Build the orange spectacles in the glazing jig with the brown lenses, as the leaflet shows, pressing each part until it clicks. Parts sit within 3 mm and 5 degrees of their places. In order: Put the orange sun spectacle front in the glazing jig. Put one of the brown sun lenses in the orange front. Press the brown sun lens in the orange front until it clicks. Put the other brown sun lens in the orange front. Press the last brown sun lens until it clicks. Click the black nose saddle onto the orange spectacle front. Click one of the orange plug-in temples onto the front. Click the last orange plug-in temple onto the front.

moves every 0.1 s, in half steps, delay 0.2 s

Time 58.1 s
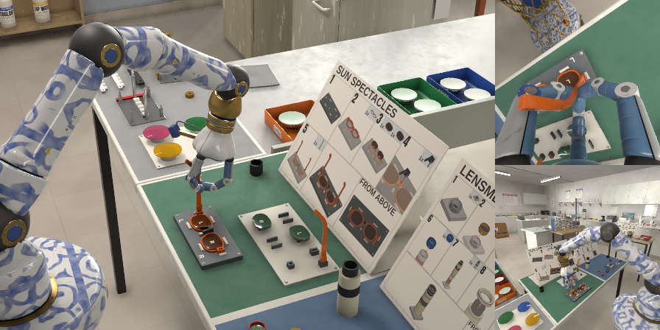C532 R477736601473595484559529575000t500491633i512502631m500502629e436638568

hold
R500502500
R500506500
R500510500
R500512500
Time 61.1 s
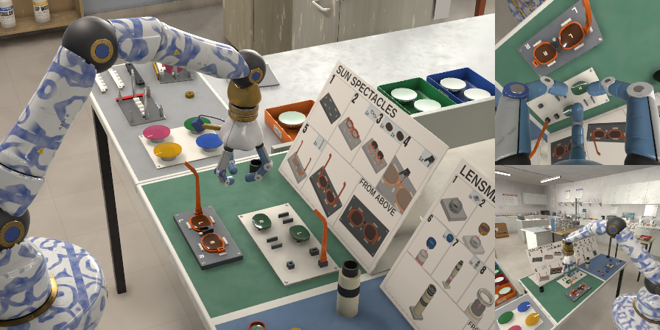C532 R498723594497600500563502578030t500477632i520512633m480512632e432628557

R524478473518500466500
R527478470518500466500
R533476464516500467500
R549472451507500474500
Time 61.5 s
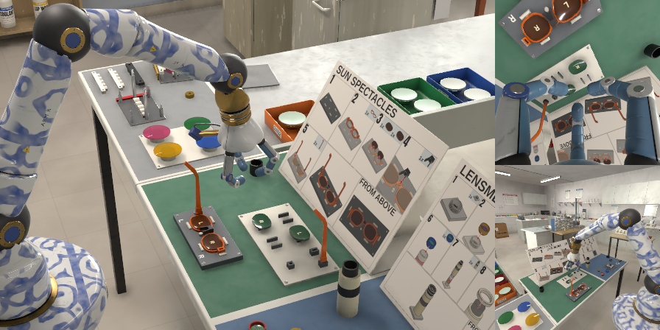C532 R503719590518598511561480577030t500477632i520512633m480512632e426622550

R562470438498500488500
R567474435489500506500
R565480439484500522500
R559488444482500530500
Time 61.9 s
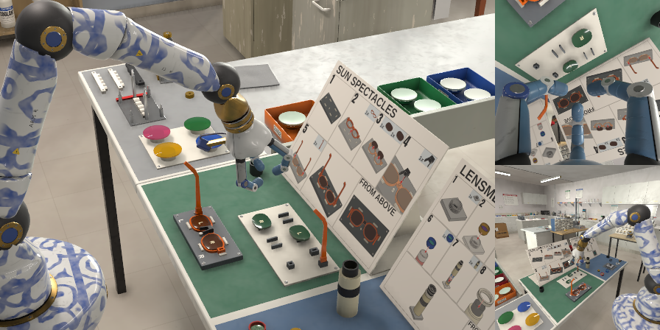C532 R515712578534592516556466575030t500477632i520512633m480512632e425620543

R556496448482500534500
R555502446484500533500
R555510446489500531500
R544518454493500522500
